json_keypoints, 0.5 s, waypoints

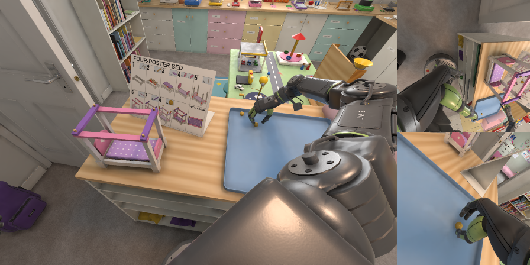R 351 -613 47, -1 0 -100, 69 73 -1, 31, tips 15 23 125, 24 69 125, 6 70 125, -10 41 66, -22 39 59. L 431 265 246, -7 -98 -18, -15 -17 98, 96, tips 15 12 123, 21 -106 124, 4 -106 125, -13 -107 122, -28 -104 102. Base. Head -37 49. Camera 83 -48 612, 52 -39 -76, -61 -80 0
{"right": {"points": [351.5, -612.9, 167.1, 333.2, -632.0, 47.3, 368.2, -594.8, 46.9], "thumb": [14.6, 23.4, 124.5], "index": [24.0, 69.4, 125.0], "middle": [6.1, 69.5, 125.3], "ring": [-9.7, 40.6, 65.5], "little": [-21.5, 39.4, 59.3]}, "left": {"points": [438.6, 383.2, 267.5, 422.0, 255.8, 302.7, 439.0, 275.1, 189.6], "thumb": [15.0, 12.0, 123.1], "index": [21.1, -105.7, 124.2], "middle": [4.0, -106.2, 125.3], "ring": [-12.6, -106.9, 121.5], "little": [-28.1, -104.4, 102.2]}, "base": [0.0, 0.0, 0.000], "head": [-0.651, 0.863]}

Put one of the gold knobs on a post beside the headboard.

{"right": {"points": [353.1, -611.4, 167.5, 334.8, -630.5, 47.7, 369.9, -593.3, 47.3], "thumb": [14.7, 23.3, 124.5], "ring": [-9.7, 40.7, 65.7], "little": [-21.3, 39.4, 59.3]}, "left": {"points": [438.6, 383.1, 267.4, 422.1, 255.6, 302.7, 439.1, 274.9, 189.6]}}
